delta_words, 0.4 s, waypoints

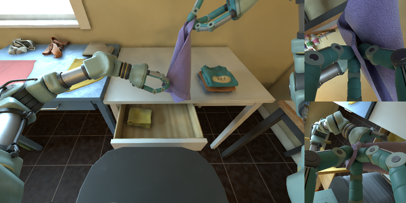R 118 116 405, -83 53 15, 52 85 -9, 2, tips 0 -12 144, 6 5 143, -6 5 143. L 58 319 370, 94 34 -4, 1 8 100, 2, tips 0 13 145, 7 -5 143, -4 -4 143. Base. Head 0 49. Camera 1295, 0 75 66, 100 0 0

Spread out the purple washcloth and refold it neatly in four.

R right 1 down 1 away 1 cw 1 close 2t500509496i493494494m508494494 L left 2 up 2 close 2t500489495i489507493m509507495 B500500500 E499500
